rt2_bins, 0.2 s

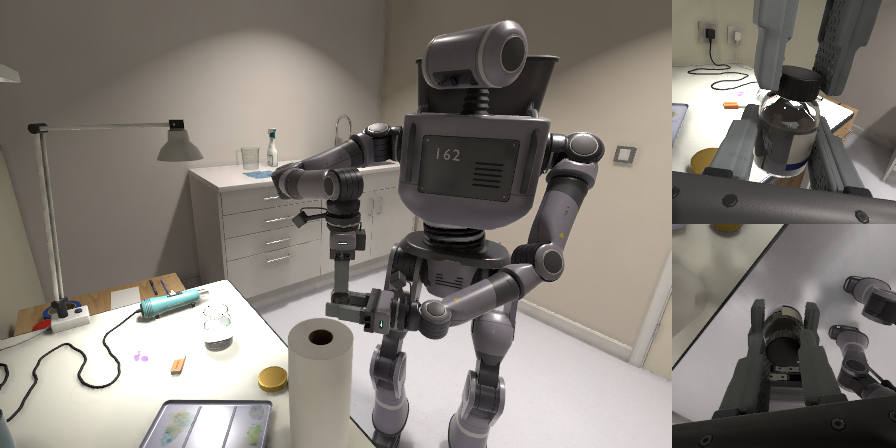R 461 -206 211, -1 1 -100, -93 -36 0, 28. L 462 -219 156, 12 -99 0, -99 -12 0, 43. Camera 1073 13 566, -88 -34 -33, -37 93 3

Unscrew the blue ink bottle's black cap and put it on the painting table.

0 128 127 128 128 126 207 255 128 128 128 128 128 128 164
